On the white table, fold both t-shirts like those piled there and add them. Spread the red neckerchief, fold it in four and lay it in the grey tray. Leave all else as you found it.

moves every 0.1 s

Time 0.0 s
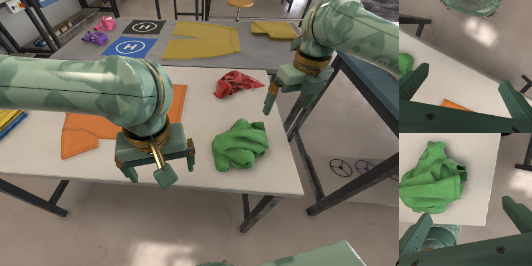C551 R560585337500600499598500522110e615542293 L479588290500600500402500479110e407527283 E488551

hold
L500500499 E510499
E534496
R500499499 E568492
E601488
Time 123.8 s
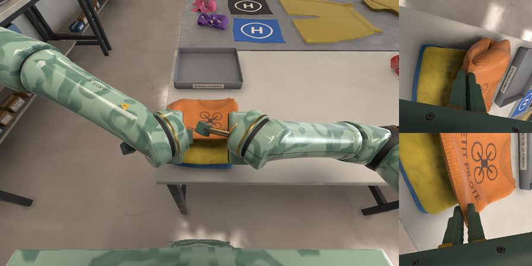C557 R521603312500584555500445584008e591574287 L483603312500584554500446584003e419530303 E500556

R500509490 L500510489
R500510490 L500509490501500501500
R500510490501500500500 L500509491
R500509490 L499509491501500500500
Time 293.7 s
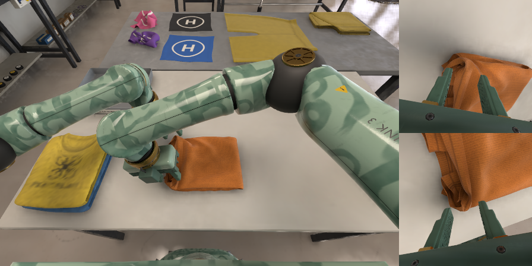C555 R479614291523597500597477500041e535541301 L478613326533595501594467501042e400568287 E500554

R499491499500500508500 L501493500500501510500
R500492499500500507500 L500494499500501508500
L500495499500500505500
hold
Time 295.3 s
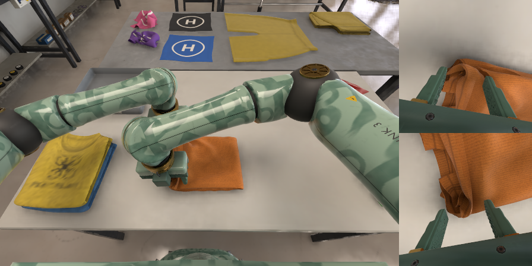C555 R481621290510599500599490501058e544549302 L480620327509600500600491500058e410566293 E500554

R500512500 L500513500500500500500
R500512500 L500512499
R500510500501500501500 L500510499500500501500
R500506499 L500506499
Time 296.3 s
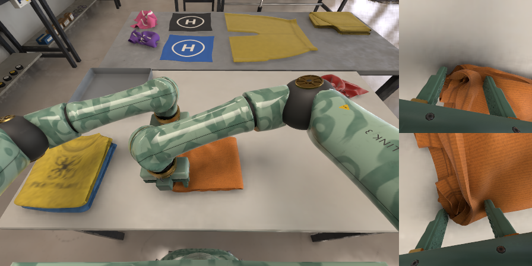C555 R481627291508600501600492501058e545554302 L480626327508600500600492501058e412569293 E500554

R500503500 L500502499
R500504500 L500503500
R500503500
R501503499
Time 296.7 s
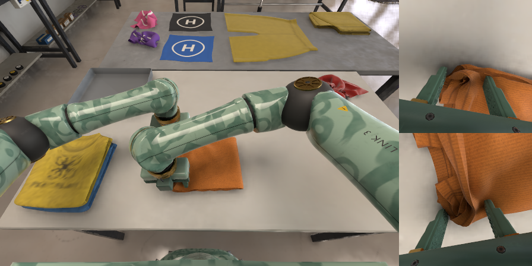C555 R481628291509600501600491501058e545554302 L480627327509600500600491501058e412569293 E500554

R501503499 L500502500
R500503500
L500502500
L500503500
hold
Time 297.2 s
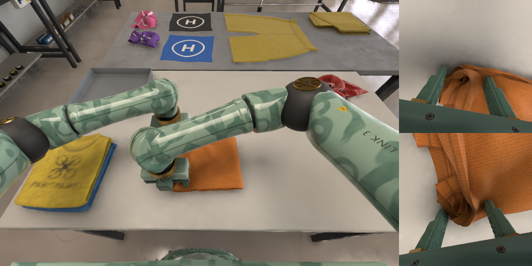C555 R481628291509600501600491501058e545554302 L480627327509600500600491501058e412569293 E500554

hold
R501503500
hold
R501503500499500500493 L500503500500500501493
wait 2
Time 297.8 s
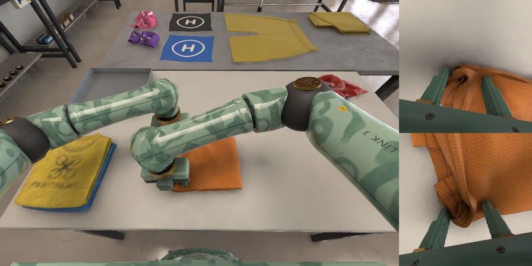C555 R481628291509600500600491501051e545554302 L480627327509600500600491501051e412570293 E500554

hold
R500503499500500501493 L499503500500500501494
hold
R499504500500500501493 L498503500500500501493
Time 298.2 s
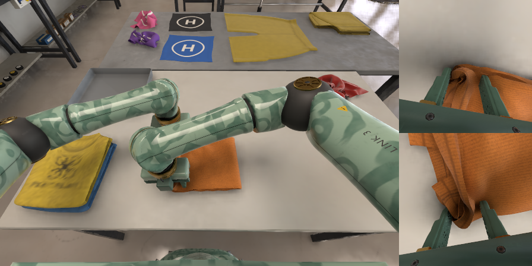C555 R481628291509600501600491501045e545554302 L481627327509600500600491501045e412569293 E500554

R499503500
R499503500499500501493 L498504500500500501493
hold
R500504500500500501493 L498503500500500501493
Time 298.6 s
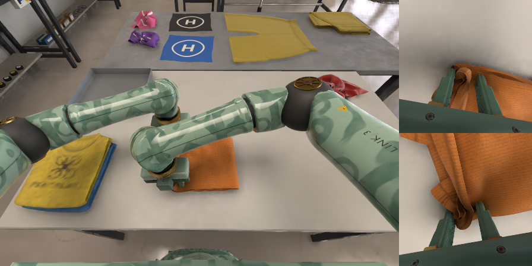C555 R481628291509600500600491501032e545554302 L481627327509600500600491501032e412570293 E500554

hold
R499503499500500500493 L498504500500501501493
hold
R499504500499500501492 L498504500500500501492
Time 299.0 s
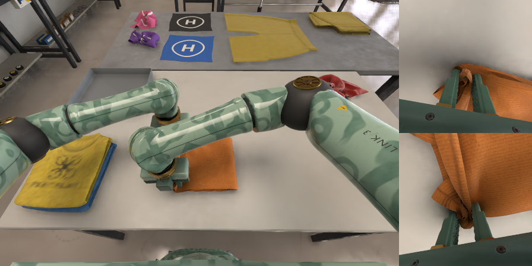C555 R481627291510600501600490501020e544554302 L481627327509600500600491500020e412570293 E500554

L498503500
R500504500499500501493 L498504500500500501493
R500503500
R499504500500501500495 L499504500500500501495
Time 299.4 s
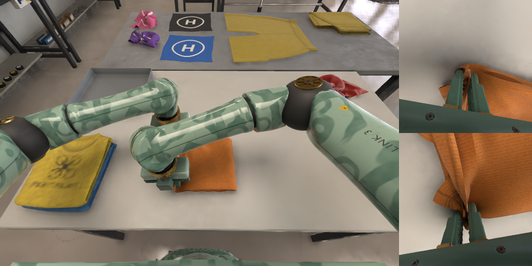C555 R481627291509600501600491501010e545554302 L480627327509600500600491500009e412569293 E500554

R499503500500501500495 L499503500500500501495
hold
R500504499 L498504500
hold
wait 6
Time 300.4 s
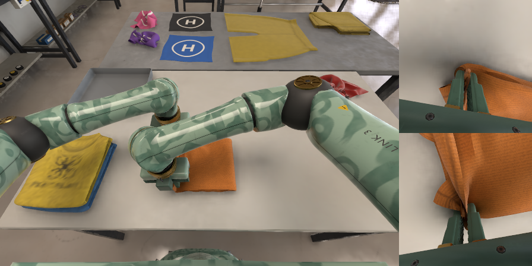C555 R480627291509600501600491500008e545554302 L480627327509600500600491501007e412569293 E500554

R500500500499500501500 L499500500
R501496500 L499496500
R501493499 L500493500500500502500
R502490499499500501500 L501491499
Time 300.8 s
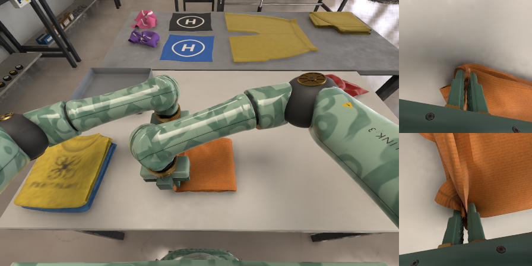C555 R481625291508600501600492500008e546553302 L481625327508600500600492501007e412568293 E500554

R502488499 L501488499
R502488500 L501487500500500501500
R501488499500500501500 L501487500500500501500
R501488499 L501487500
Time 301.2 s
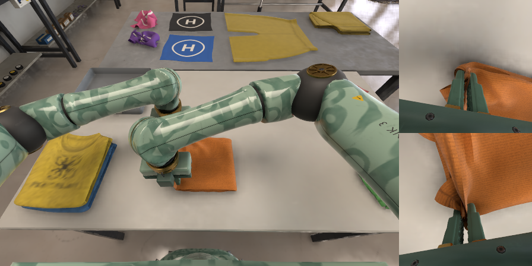C555 R482620290506600500600494501008e548549303 L481619327507600500600493500007e412565295 E500554

R501488500 L501488499500500501500
R501488500499500500500 L501488500500500502500
R501489499499500501500 L501489500
R501491499 L501491500
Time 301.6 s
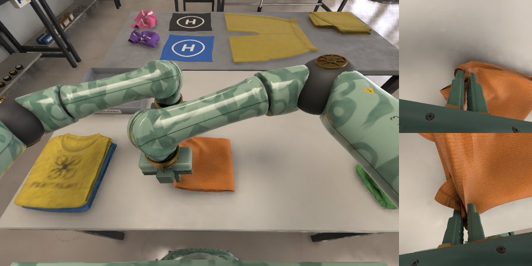C555 R482615291505600499600495501008e549546304 L481615327505600500600495500007e413561296 E500554

R501495499 L501494499
hold
L500500500
hold
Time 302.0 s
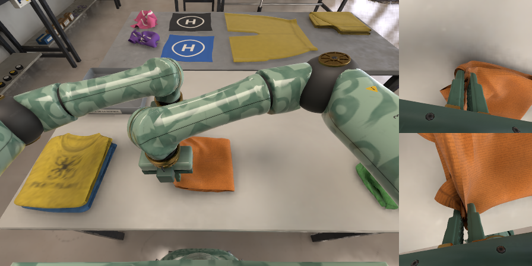C555 R482614291505600499600495501008e549545304 L481614327505600500600495500007e413560297 E500554

hold
hold
R501494499 L502494499500500501500
R502488499500500501500 L503488499
R503485500 L505485500500500501500
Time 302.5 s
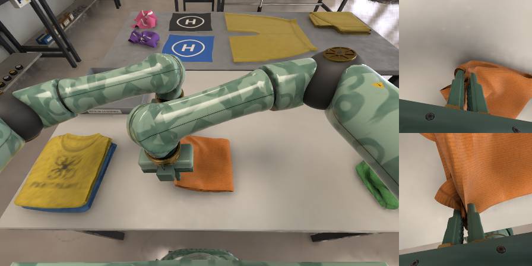C555 R483611291504600499600496501008e550543304 L482611327504600500600496500007e414558297 E500554

R504485500500500501500 L505485500500500501500
R505485499500500501500 L505485499500500502500
R505484499501500502500e509493501 L504484499
R505484499 L505484500500500502500
